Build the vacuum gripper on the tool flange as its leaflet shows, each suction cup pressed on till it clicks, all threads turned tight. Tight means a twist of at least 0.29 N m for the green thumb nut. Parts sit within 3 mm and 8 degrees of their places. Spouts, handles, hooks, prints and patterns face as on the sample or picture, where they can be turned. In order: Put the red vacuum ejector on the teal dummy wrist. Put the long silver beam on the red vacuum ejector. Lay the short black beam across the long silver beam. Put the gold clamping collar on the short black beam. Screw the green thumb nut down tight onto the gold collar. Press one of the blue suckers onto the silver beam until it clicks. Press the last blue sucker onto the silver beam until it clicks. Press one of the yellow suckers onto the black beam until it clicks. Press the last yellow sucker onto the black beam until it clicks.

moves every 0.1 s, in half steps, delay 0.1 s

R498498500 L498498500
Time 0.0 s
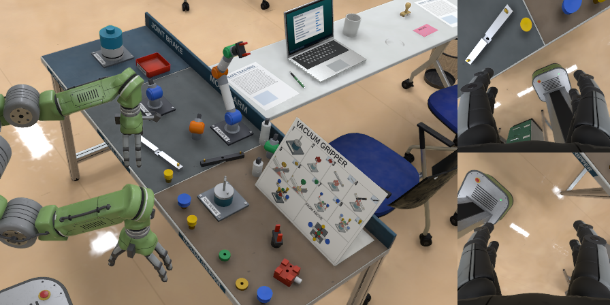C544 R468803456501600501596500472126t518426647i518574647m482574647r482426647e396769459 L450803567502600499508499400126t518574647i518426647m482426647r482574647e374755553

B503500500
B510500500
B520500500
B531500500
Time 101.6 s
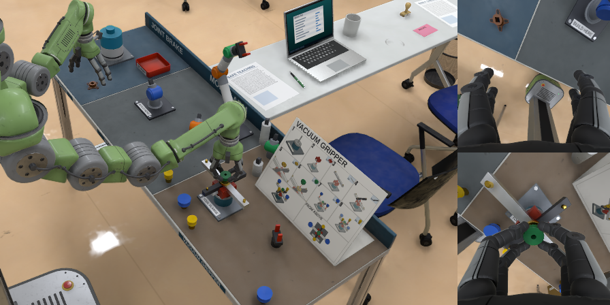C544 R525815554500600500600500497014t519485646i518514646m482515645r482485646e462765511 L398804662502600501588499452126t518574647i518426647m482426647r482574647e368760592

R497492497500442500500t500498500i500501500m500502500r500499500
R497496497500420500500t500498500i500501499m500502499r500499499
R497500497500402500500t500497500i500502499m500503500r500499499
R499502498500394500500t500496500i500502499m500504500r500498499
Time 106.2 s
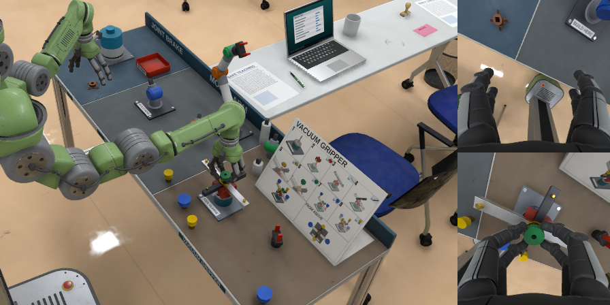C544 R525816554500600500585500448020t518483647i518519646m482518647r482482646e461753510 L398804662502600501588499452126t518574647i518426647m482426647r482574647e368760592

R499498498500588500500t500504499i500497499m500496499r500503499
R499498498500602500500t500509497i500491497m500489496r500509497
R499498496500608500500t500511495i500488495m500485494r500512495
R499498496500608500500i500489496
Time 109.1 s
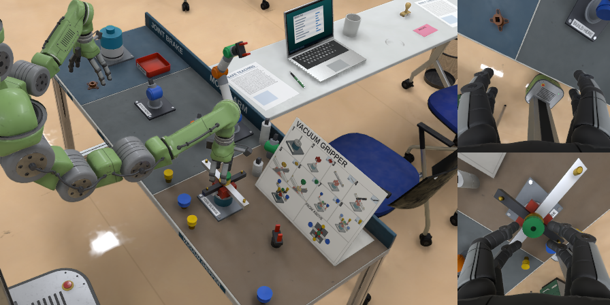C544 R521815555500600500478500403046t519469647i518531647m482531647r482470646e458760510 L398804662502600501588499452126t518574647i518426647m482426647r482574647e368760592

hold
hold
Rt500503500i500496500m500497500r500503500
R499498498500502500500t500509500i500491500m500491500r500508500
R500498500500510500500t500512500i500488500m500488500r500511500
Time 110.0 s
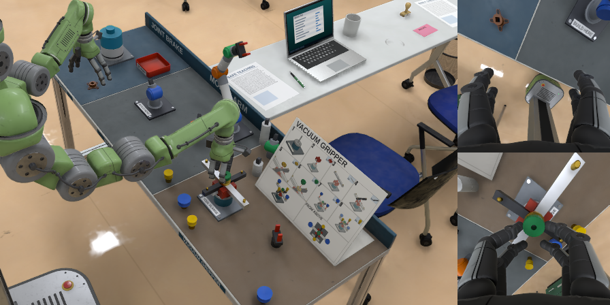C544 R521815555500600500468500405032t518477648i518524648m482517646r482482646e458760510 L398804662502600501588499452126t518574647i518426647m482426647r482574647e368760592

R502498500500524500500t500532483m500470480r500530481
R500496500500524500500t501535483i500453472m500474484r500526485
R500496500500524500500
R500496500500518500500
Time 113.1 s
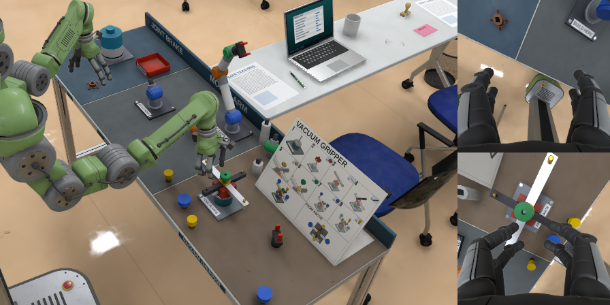C544 R511810553522597495470502405046t518469646i518531646m482528646r482473646e442770506 L398804663502600501588499452126t518574647i518426647m482426647r482574647e368760592

R439508472492436467500
R441522473496436468500
R443538473500440469500
R458564479501456478500r500499500
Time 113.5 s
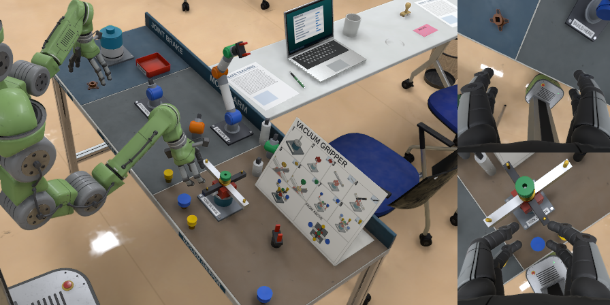C544 R500813548542591505510501401046t518469646i518531646m482530646r482470646e426780495 L398804662502600501588499452126t518574647i518426647m482426647r482574647e368760592

R476582488501474488500
R491574496
R496554499500496498500
R499528498
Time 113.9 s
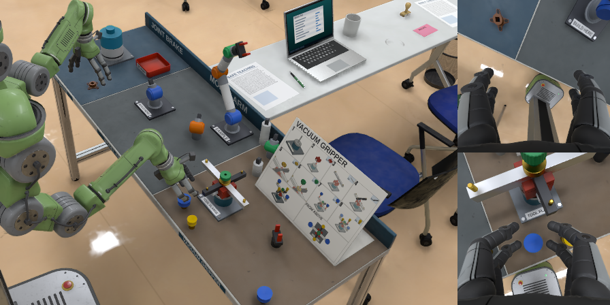C544 R496827547548587513527500404046t518469646i518531646m482530646r482470646e415790484 L398804662502600501588499452126t518574647i518426647m482426647r482574647e368760592

hold
hold
R499498498
hold
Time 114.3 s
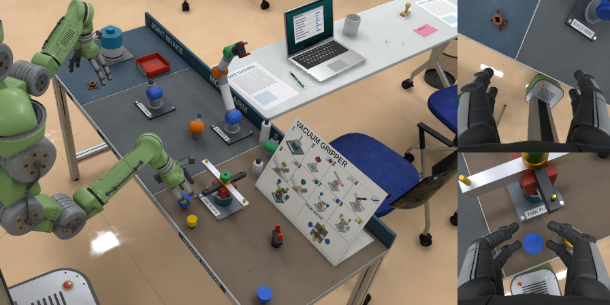C544 R496830546548586513527500404046t518469646i518531646m482530646r482470646e414791483 L398804662502600501588499452126t518574647i518426647m482426647r482574647e368760592

hold
hold
hold
hold
R497512497502502500500t500497500i500503500m500504500r500496500
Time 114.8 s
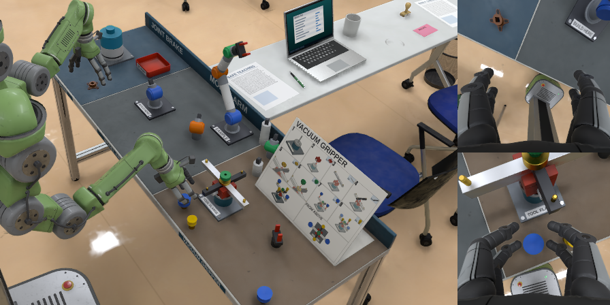C544 R496830547548587513527500404046t518469646i518531646m482530646r482470646e414791483 L398804662502600501588499452126t518574647i518426647m482426647r482574647e368760592

R496528499t500496500i500504500m500505500
R496536499
R498536500
R499528498
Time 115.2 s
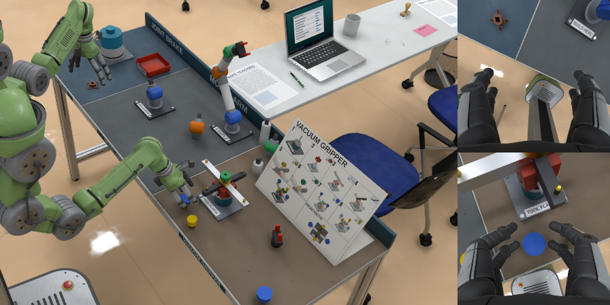C544 R496836547548587513526500404052t518466646i518534646m482534646r482466646e413792482 L398804662502600501588499452126t518574647i518426647m482426647r482574647e368760592

R499518498
hold
hold
hold
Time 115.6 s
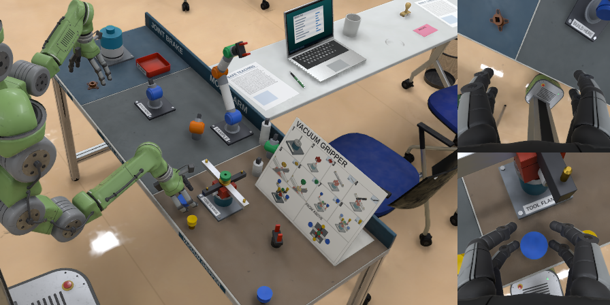C544 R496839547548587514527500404053t518465646i518534646m482534646r482466646e413793482 L398804662502600501588499452126t518574647i518426647m482426647r482574647e368760592

Rm500490501r500511501
Rm500482496r500518496
Rm500482495r500518495
Rm500482494r500518494
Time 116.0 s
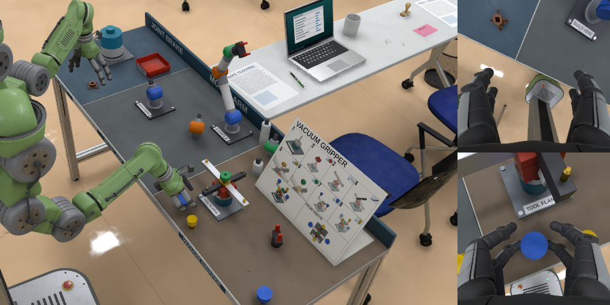C544 R496839547548587514527500404053t518465646i518534646m482527646r482474646e413793482 L398804662502600501588499452126t518574647i518426647m482426647r482574647e368760592

Rm500482494r500518494
hold
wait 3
R500488498
R500472498
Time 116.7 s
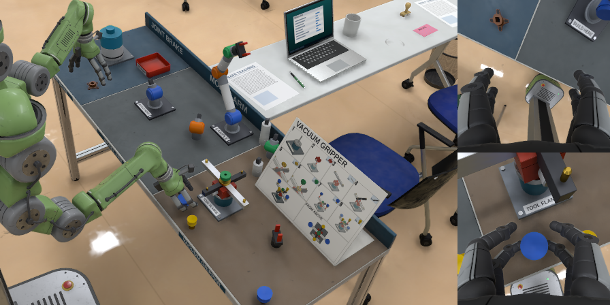C544 R496839547548587514527500404053t518465646i518534646m482526645r482475645e413793482 L398804662502600501588499452126t518574647i518426647m482426647r482574647e368760592

R499448498
R499426498
R504410507500498500500
R512408519500494502500
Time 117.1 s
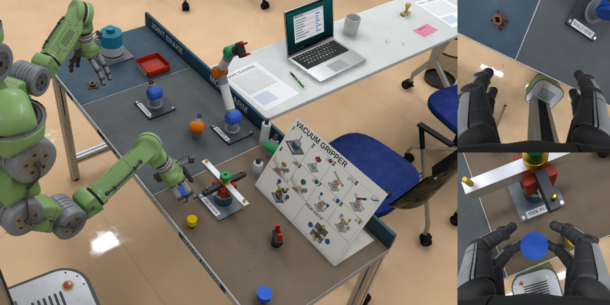C544 R496827547548586514527501404053t518465646i518534646m482526645r482475645e414791483 L398804662502600501588499452126t518574647i518426647m482426647r482574647e368760592

R525416539500488502500
R535434556500484500500
R542450570500480500500
R547464578500478500500
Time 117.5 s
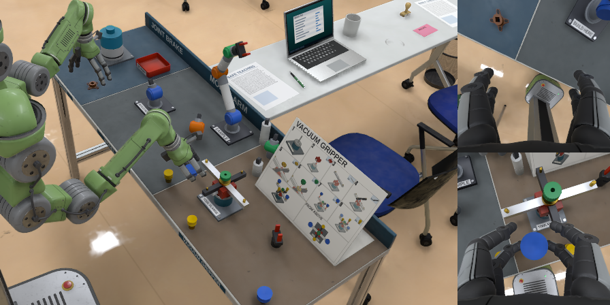C544 R502811557546587518536500407053t518465646i518534646m482526645r482475645e422784491 L398804662502600501588499452126t518574647i518426647m482426647r482574647e368760592

R546472580500476500500
R543476575502478499500
R531496551502484499500
R516516525502490499500
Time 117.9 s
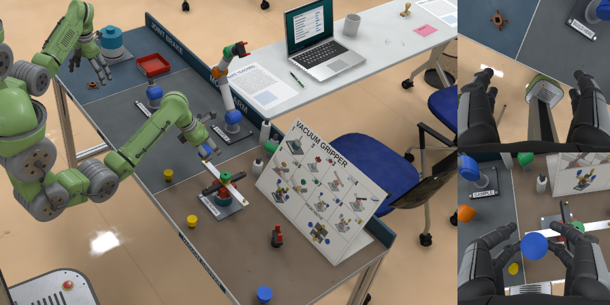C544 R512806575543587525551500414053t518465646i518534646m482526645r482475645e435775505 L398804663502600501588499452126t518574647i518426647m482426647r482574647e368760592

R504516507
hold
hold
hold
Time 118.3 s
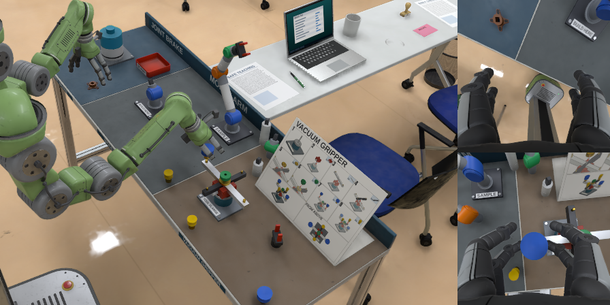C544 R512808576542587527553500415053t518465646i518534646m482526645r482475645e435776506 L398804662502600501588499452126t518574647i518426647m482426647r482574647e368760592

hold
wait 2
R499508498
R498514500
R498516500
